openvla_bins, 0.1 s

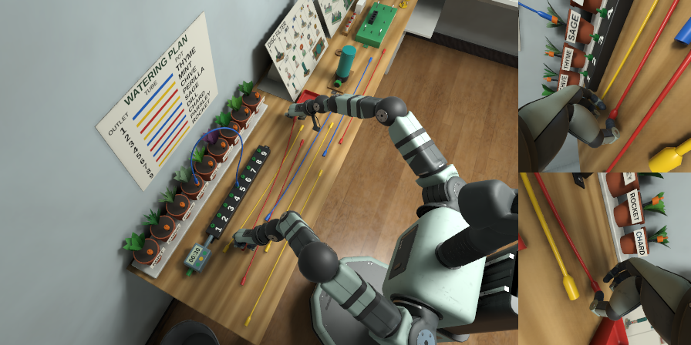R 158 -237 1424, 8 17 98, -97 -20 11, 10, tips 14 23 90, 14 56 92, 5 37 62, -8 34 55. L -55 262 1156, -14 72 68, 91 37 -20, 11, tips 14 -23 90, 15 -56 92, 6 -36 62, -8 -34 55. Base. Camera 1151, -1 -48 -88

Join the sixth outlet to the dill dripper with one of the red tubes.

128 129 131 128 128 128 33 128 128 128 128 128 128 128 128 128 128 128 128 128 129 131 128 128 128 34 128 128 128 128 128 128 128 128 128 128 128 128 128 128 128
